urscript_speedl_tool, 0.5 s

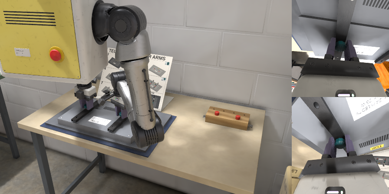R -117 639 1100, 0 100 0, -72 0 70, 27. L -299 639 1183, 0 100 0, 88 0 -47, 27. Base. Camera 1531, -1 45 89, 100 1 0

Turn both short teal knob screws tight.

speedl(in_tool([0.000, 0.000, 0.000, 0.00, 0.00, 0.99]), a=5) # right
rq_move(254) # right
speedl(in_tool([0.001, 0.001, 0.001, 0.00, 0.00, 1.82]), a=5) # left
rq_move(255) # left
set_base([0.000, 0.000, 0.000])
